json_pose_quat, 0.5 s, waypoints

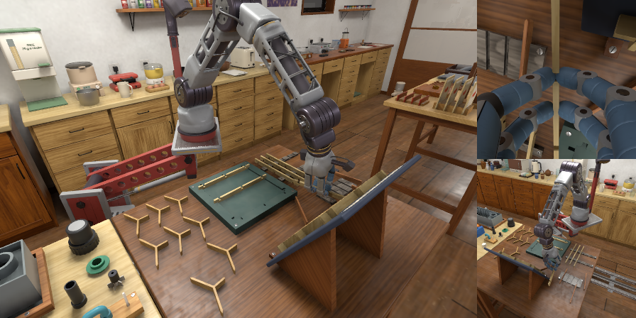R 664 -498 870, 23 16 -96, -68 -69 -27, 0, tips 19 -8 146, 18 8 146, -18 7 147, -18 -9 146. Base. Camera 356 -1079 1335, 10 86 -50, 99 -13 -2
{"arm": {"position": [0.664, -0.498, 0.870], "rotation": [0.117, -0.915, 0.379, -0.075], "gripper": 0.000, "thumb": [0.019, -0.008, 0.146], "index": [0.018, 0.008, 0.146], "middle": [-0.018, 0.007, 0.147], "ring": [-0.018, -0.009, 0.146]}, "base": [0.000, 0.000, 0.000]}

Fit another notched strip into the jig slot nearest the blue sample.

{"arm": {"position": [0.561, -0.493, 0.877], "rotation": [0.047, -0.996, 0.027, -0.076], "thumb": [0.019, 0.005, 0.140], "index": [0.018, -0.010, 0.137], "middle": [-0.018, -0.012, 0.137], "ring": [-0.018, 0.010, 0.137]}}
